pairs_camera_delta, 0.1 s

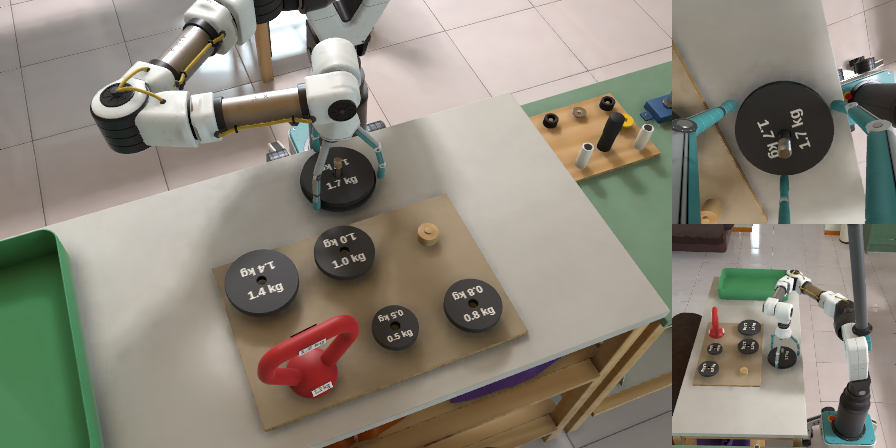R 3 -99 1382, 1 56 83, 48 -73 49, 158, tips 0 -86 199, 74 43 200, -74 43 199. Base. Camera 1112, -1 -57 -82

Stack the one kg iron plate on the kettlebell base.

position x=+0 y=-1 z=-1 grip=+1 thumb thumb_x=+0 thumb_y=-1 thumb_z=+0 index index_x=+1 index_y=+0 index_z=+0 middle middle_x=-1 middle_y=+0 middle_z=+0 | base forward=+0 left=+0 turn_left=+0.0
